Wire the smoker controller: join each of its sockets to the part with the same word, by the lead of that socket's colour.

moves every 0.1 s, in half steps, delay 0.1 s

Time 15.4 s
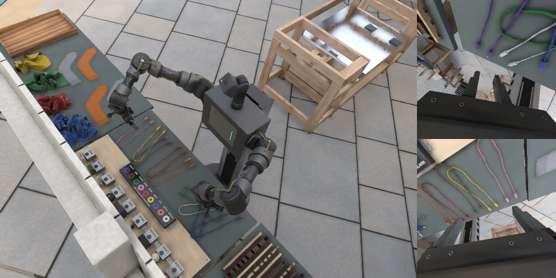C556 R419884527530594517451500587110e433796561 L565913411566572519448527581031e556814376

L521572534541546509500e485582500
L514568522531534506500e486572502
L506548508517520504500
L503530503507508501500
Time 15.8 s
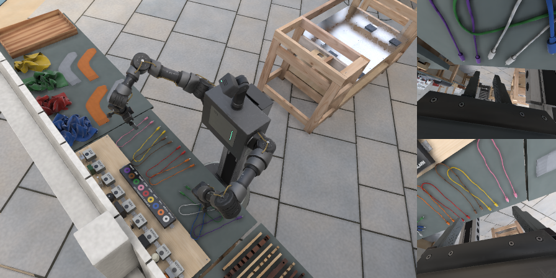C556 R419884527530594517451500587110e433796561 L569926417568571518473502596031e552829376

L501514502
hold
hold
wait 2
L497524497500504500497
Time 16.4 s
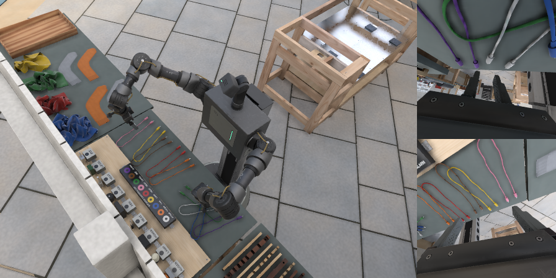C556 R419884527530594517451500587110e433796561 L569929417569571518474500597031e551833377

L492544497501506502494
L493550499
L496540500500502500500
L500528500
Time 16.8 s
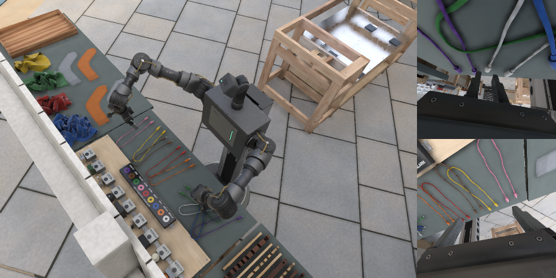C556 R419884527530594517451500587110e433796561 L568936417569571516477500597025e549838379

L502518499
Le506512498
hold
L500500500
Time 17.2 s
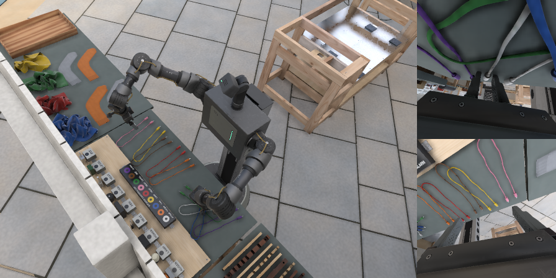C556 R419884527530594517451500587110e433796561 L568940417569571516477500597025e548842380

L500500500500500500476
hold
hold
hold
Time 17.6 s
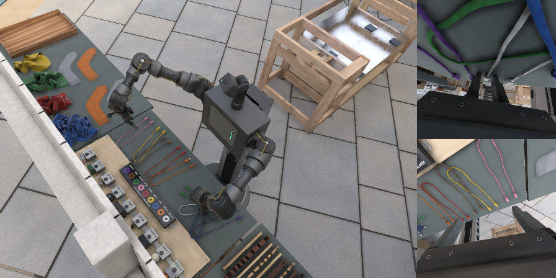C556 R419884527530594517451500587110e433796561 L568940417569571516477500597016e548842379

hold
hold
hold
hold
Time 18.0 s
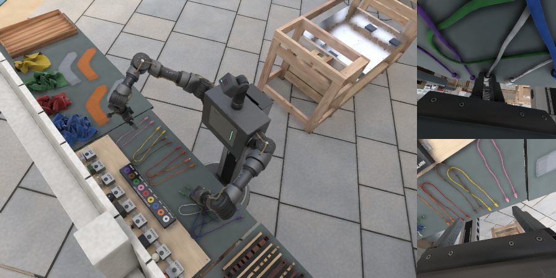C556 R419884527530594517451500587110e433796561 L568940417569571516477500597013e548842379

hold
L492476501501500502500
L484448503504500505500
L471412504513498510500
L464388507522494515500
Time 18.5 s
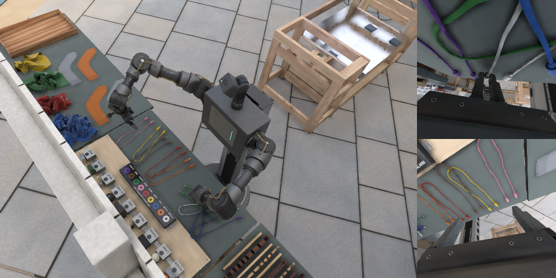C556 R419884527530594517451500587110e433796561 L566935417568572517477499597013e549838378

L456366508528492521500
L452352510535492526500
L451346512536494534500e603388471
L451344512537494541500e618400476
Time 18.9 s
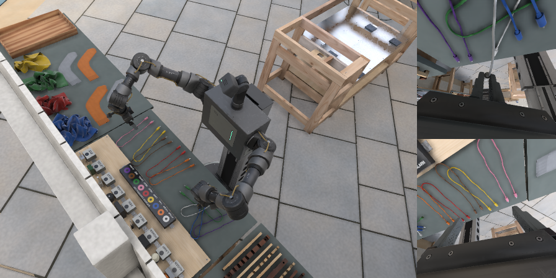C556 R419884527530594517451500587110e433796561 L558911418557576532475479595013e561819372

L455348511538494547500e630422479
L456352510538496553500e638446482
L461356510538500558500e638466487
L465358509537502560500e629484492
